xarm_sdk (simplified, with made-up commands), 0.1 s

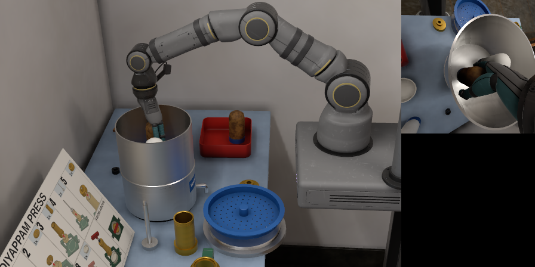R 568 -57 941, 27 -47 -84, -41 73 -54, 73, tips 12 27 105, 21 112 91, 4 115 97. Base. Camera 237 1311 1780, 12 -84 -53, -99 -11 -5
arm.set_servo_cartesian([568.3, -57.4, 941.5, -147.0, 0.0, -150.5])
arm.set_gripper_position(775)
arm.move_thumb(11.8, 27.1, 105.5)
arm.move_index(20.6, 111.5, 90.9)
arm.move_middle(3.7, 114.7, 97.4)
base.move(0.0, 0.0, 0.0)

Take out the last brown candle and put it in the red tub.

arm.set_servo_cartesian([552.4, -60.5, 941.1, -147.0, 0.0, -183.5])
arm.set_gripper_position(771)
arm.move_thumb(11.8, 27.5, 105.5)
arm.move_middle(3.8, 114.8, 97.4)
base.move(-0.1, -0.1, 0.0)
